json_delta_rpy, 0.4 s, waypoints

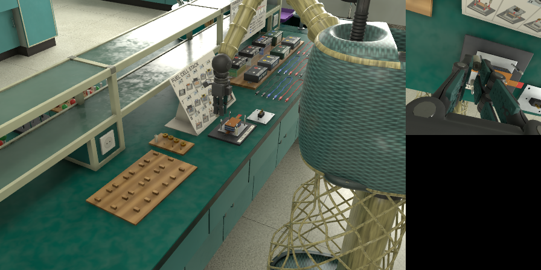R 547 -301 971, 1 1 -100, -32 -95 -1, 14. Base. Camera 233 1411 1934, 19 -82 -53, -97 -22 0

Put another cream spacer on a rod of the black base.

{"arm": {"position": {"x": -121.8, "y": -84.1, "z": -12.2}, "rotation": {"roll": -0.3, "pitch": 0.5, "yaw": 21.5}, "grip": 0.08}}
